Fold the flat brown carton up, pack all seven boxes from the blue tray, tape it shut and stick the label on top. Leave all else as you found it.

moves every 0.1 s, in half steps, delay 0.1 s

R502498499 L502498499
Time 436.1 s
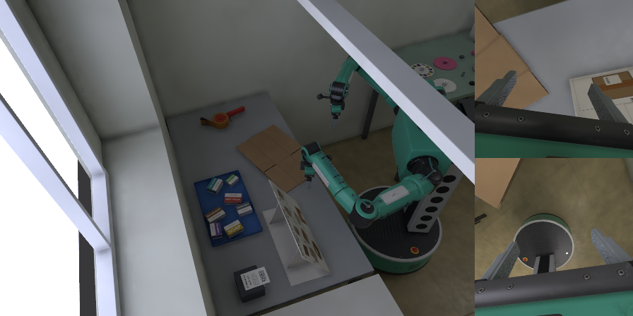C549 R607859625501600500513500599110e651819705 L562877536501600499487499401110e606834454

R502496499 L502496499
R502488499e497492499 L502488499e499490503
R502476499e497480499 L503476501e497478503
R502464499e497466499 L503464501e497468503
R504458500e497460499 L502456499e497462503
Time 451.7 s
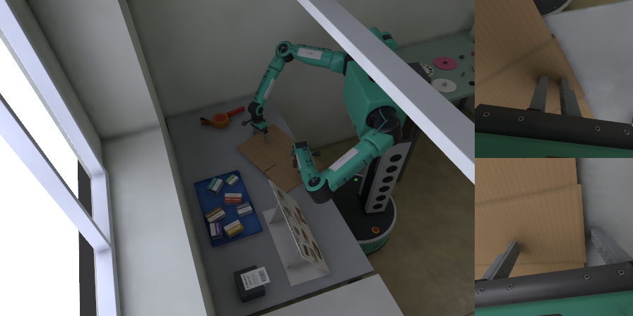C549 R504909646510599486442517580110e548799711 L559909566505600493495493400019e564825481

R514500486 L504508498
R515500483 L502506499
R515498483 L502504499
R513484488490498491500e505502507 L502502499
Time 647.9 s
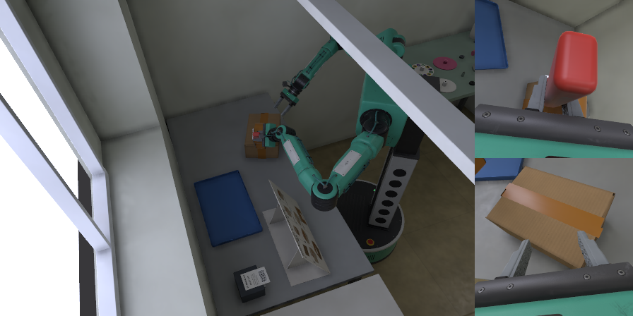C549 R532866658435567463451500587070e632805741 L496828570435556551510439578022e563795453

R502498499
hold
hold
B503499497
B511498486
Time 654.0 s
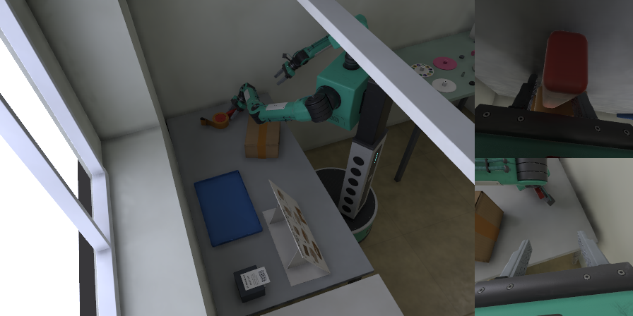C549 R535866733426566490487500599070e659805771 L456908701437571468545500411050e506843629

hold
hold
L497442497
L487386494500500500514e458456482
L457364489e451438479
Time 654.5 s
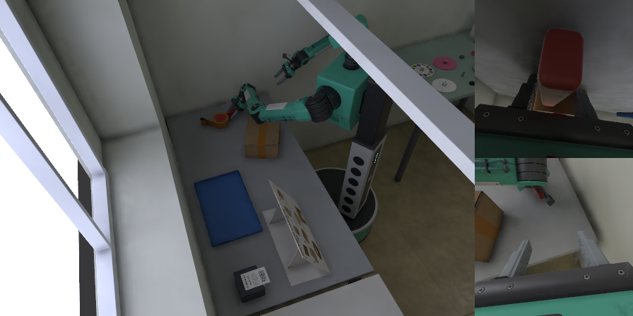C549 R535867733426566490487500599070e659805771 L455901701437570468545500411050e502839627

L429378479e457438485
L409386477e463438489
L400390476e468436496
L400392476e475434502
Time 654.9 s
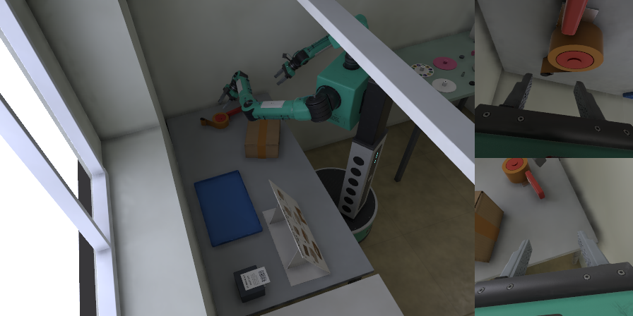C549 R535867733426566490487500599070e659805771 L440877697437571468545500411064e493826623

L409398477
L444434484
L479474491
hold
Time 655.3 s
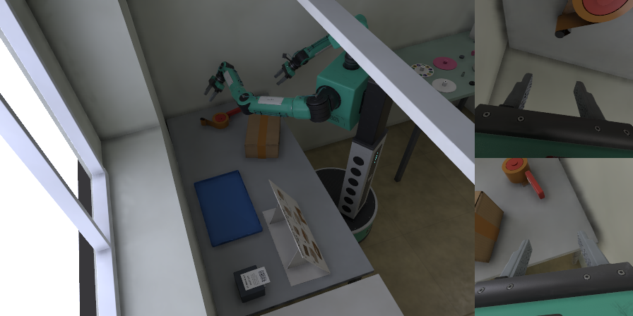C549 R535866732426566490487500599070e659805771 L424860694437571468545500411064e490818623

L501498497
hold
hold
L503498497
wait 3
B499502503
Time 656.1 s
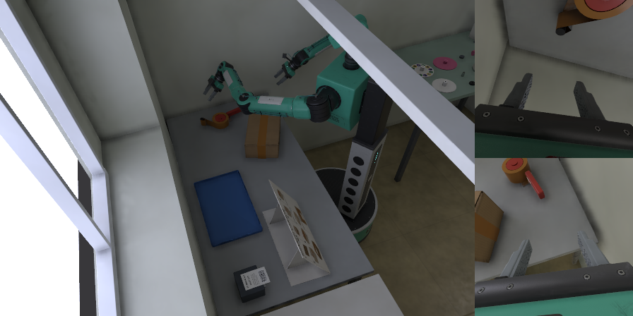C549 R535866733426567490487500599070e659805771 L424860694437570468545500411064e490818623

B494509512
B486520526
B478531540
B471540552
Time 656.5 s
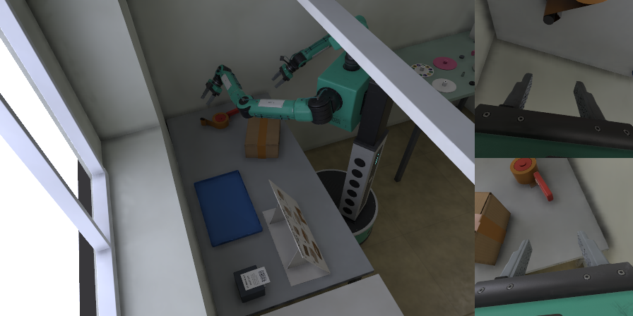C549 R527867719427566485480501598070e647805764 L419860673439570463551499414064e489818605

B466546562
B462550568
B461552572
B460553573
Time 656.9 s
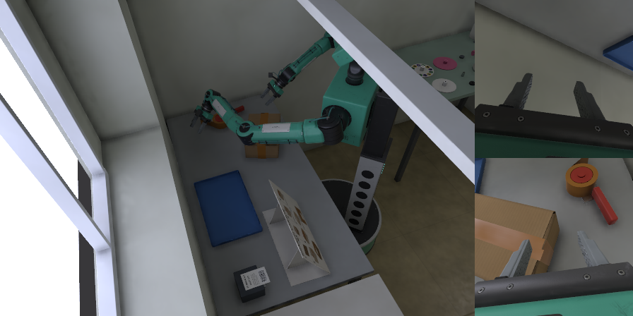C549 R508866671431567472462500593070e618805740 L411861606447571453566500425064e492818553

B460553573
B463549567
B468543559
B474535548
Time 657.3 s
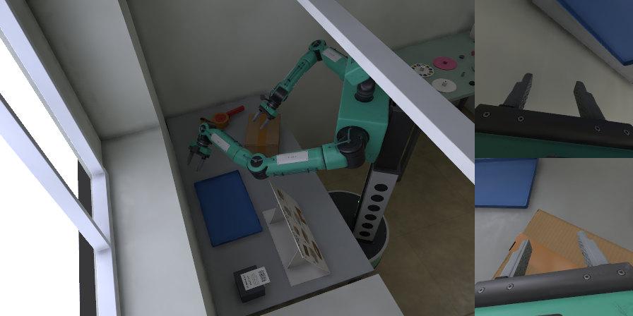C549 R498866620438567459445500583070e593805710 L416861537457571444580500439064e506818503

B481527536
L504498509 B489517522
L502498506
hold
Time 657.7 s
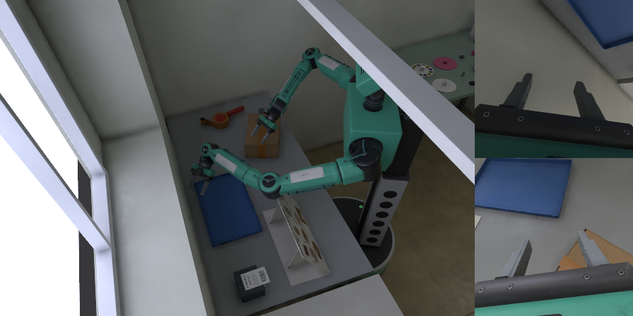C549 R498866601441567455439500579070e585805697 L421861513461571441584500445064e514818485

hold
hold
hold
hold
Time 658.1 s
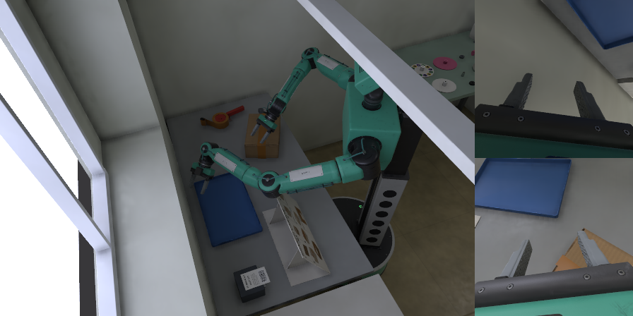C549 R497866602441566454439500579070e585805698 L421860514461570440584500445064e513818485

hold
hold
hold
hold
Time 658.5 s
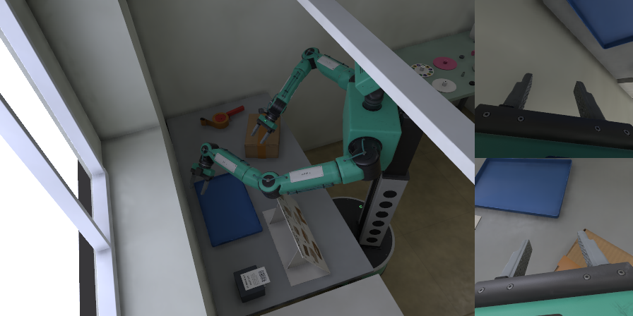C549 R497867602441567455439500579070e585805698 L421861514461570440584500445064e513818485

L515488457494524491500
L527478418488550486492
L536478386484562483500
L540482385484564483495e546484332
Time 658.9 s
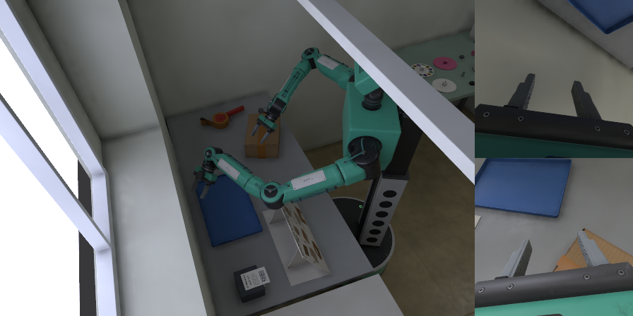C549 R497866602441566454439500579070e585805698 L425858501451570448565489425056e517818461

L540488387483562485500
L540492387484562487496
L540496385485564491500
L539496383488562496495
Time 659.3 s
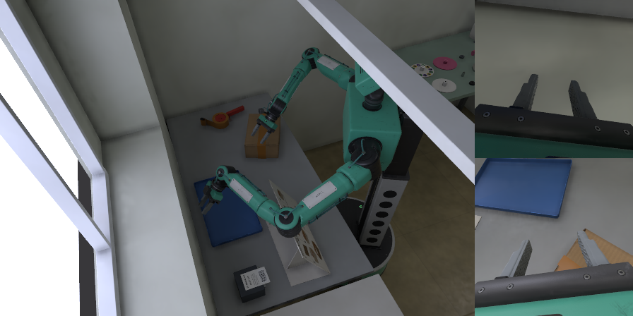C549 R497866602441566454439500579070e585805698 L432856478438570465524475406048e532814429

L536494382487562501500e607466377
L534490382488560507496e615460389
L535484384487558512500
L537482388486556519496
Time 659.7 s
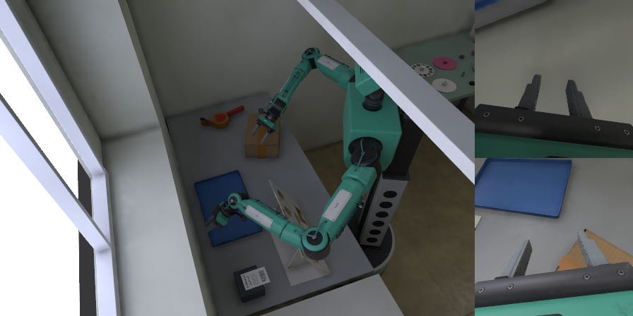C549 R497866602441567455439500579070e585805698 L439855453425565489484466407039e556807404

L538476387482554525500
L541478395481550527500
L528484437489532520500
L512492476e523502493
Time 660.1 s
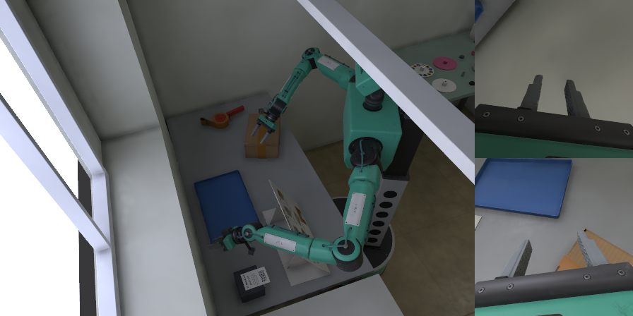C549 R498866602441567455439500579070e585805698 L446852432415552509462452421035e577799393

Le501518502
hold
L501496502e499518503
L503494501e499522503
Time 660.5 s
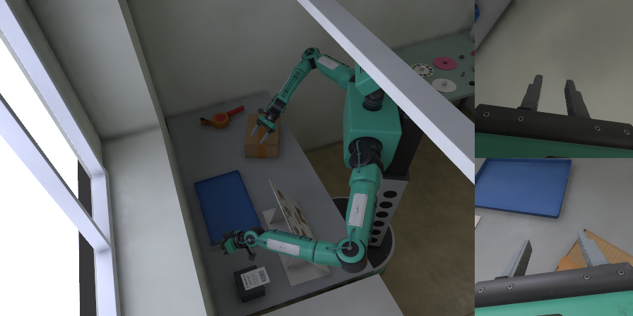C549 R497867602441567455439500579070e585805698 L445852432415552510462452421035e578802393

Le497524503
L502496504498500501500e497522503
Le502528504
Le498528505
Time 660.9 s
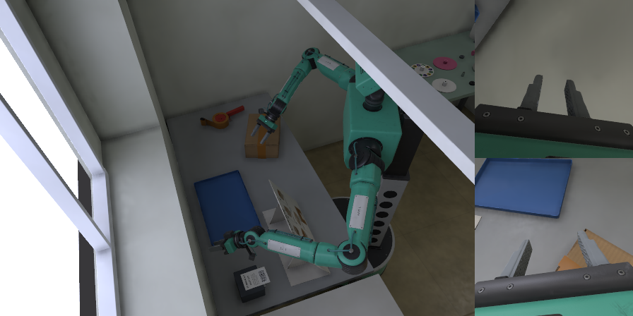C549 R497866602441567455439500579070e585805698 L445852433415552510462452421035e578806393

L503498501e500528504
Le500536506
Le503540507
Le499540509
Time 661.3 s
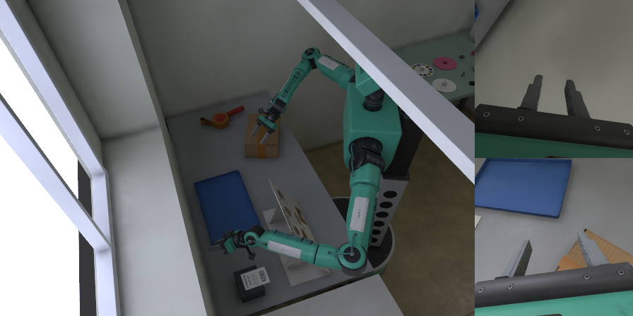C549 R497866602441567455439500579070e585805698 L446852432415552510462452421035e579812394

L501496502e502544510
Le501550513
Le502558516
Le501562519
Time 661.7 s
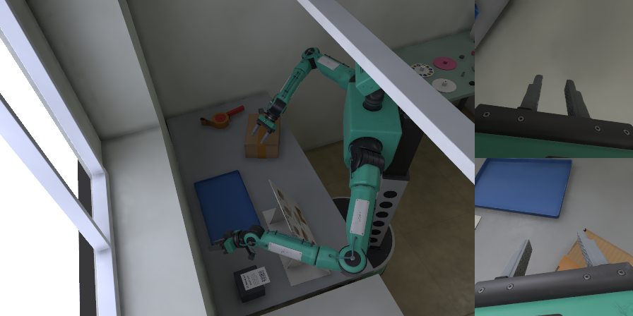C549 R497866602441567455439500579070e585805698 L445852432415552510462452421035e580821396

Le501566523
L503496501e499574530
Le497576536
Le495576541
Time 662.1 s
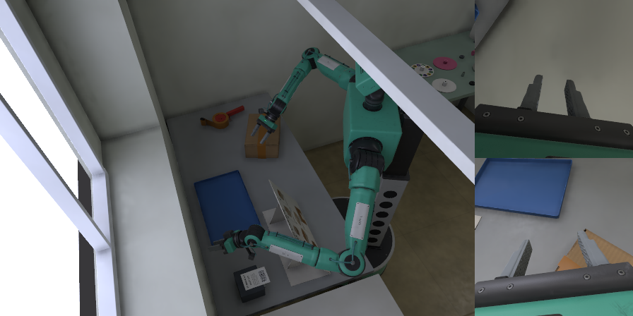C549 R497866602441567455439500579070e585805698 L446852432415552510462452421035e581835401

Le492574544
L503498501e488576550
Le487576557
L503510503e483576565
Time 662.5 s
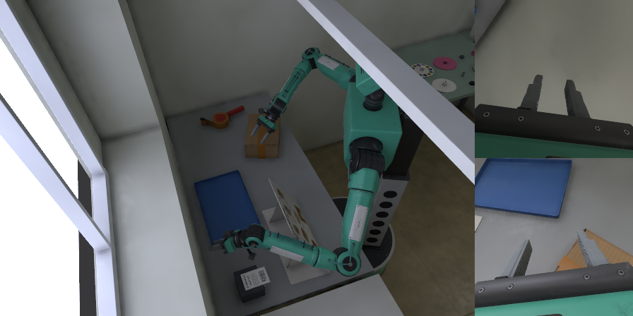C549 R498866602441566454439500579070e585805698 L446849432414551509463451421035e580849410

L499522503e480574568
L494508496502500499496e498496496
hold
L495508493502500499500e501492493
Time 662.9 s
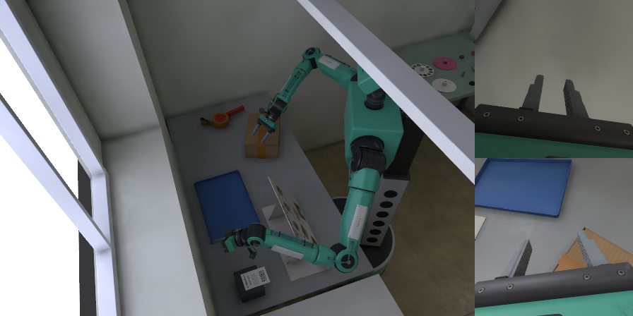C549 R498867603441566454439500579070e585805697 L446848432414550509463450421031e579853414

hold
L497510493
L497506493500500500500
Le503488490
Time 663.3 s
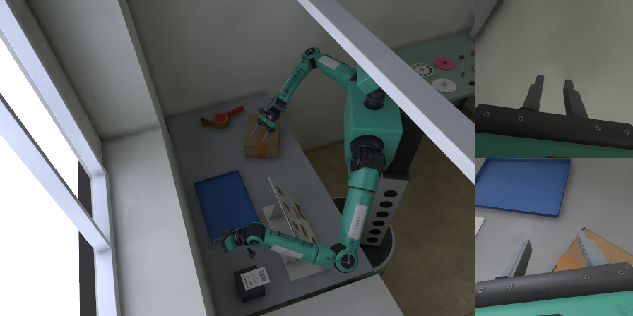C549 R498867603441566454439500579070e585805697 L445846432413549509464450422031e579851413

Le504480483
Le506478483
hold
hold
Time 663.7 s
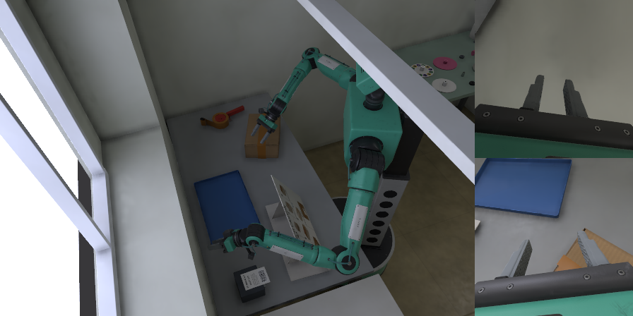C549 R497866602441566455439500579070e585805698 L445846431413549508464450422031e580848409

hold
hold
L501500497500500500500
Le501474482
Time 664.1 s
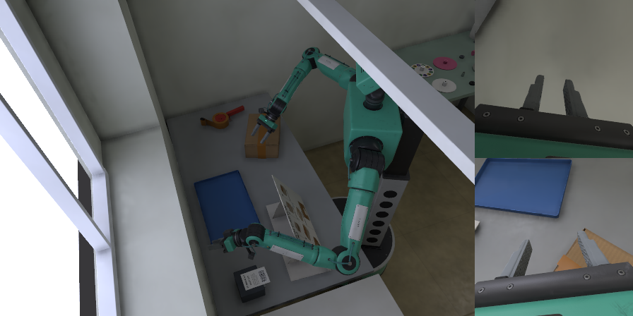C549 R498866603441566454439500579070e585805698 L445846431413549508464450422031e580847409

Le506442461
L501500497e506422452
L503496503e503416455
Le500420463
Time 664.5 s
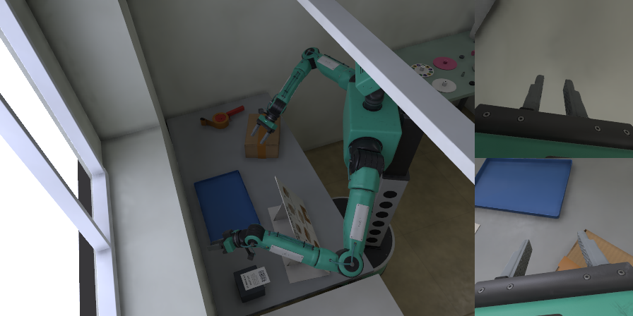C549 R497866602441567455439500579070e585805698 L445847431413549508464450421031e581833400

Le496422469
Le495430476
Le493438483
L504498500e493446488
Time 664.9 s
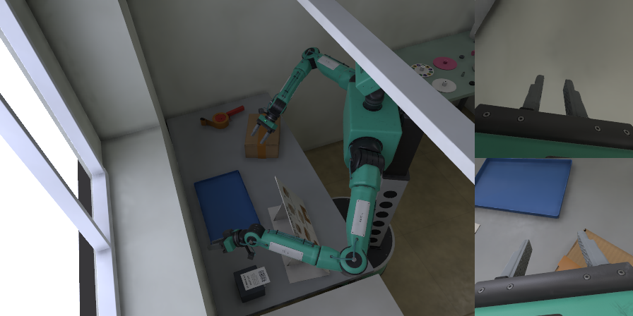C549 R497866602441567455439500579070e585805698 L445847431413549508464450422031e581818395

Le494456491
Le493464494
L503498501e494468496
L503500501e492470497
